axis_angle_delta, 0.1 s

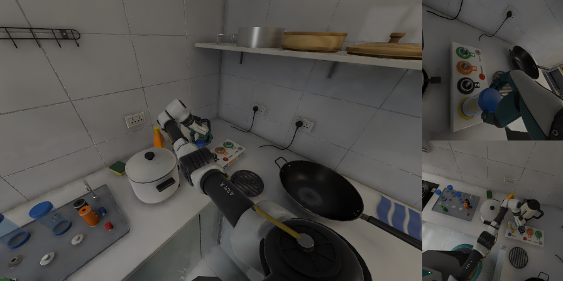R 551 -486 1001, -1 1 -100, -59 -81 0, 50, tips 15 14 124, 23 78 125, 7 78 125, -10 43 56, -22 42 51. Base. Head -45 34. Camera 73 -67 1465, 56 -59 -58, -71 -71 3

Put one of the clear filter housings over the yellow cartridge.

position: 0.1 -0.1 -0.1; rotation: -0.19 -0.98 0.01 0.3; gripper: 3.5; thumb: 0.1 1.3 -0.2; index: -0.1 -0.7 -0.1; middle: 0.0 -0.5 -0.1; ring: 0.0 0.0 0.0; little: 0.0 0.0 0.0
base: 0.0 0.0 0.0
head: 0.1 0.0
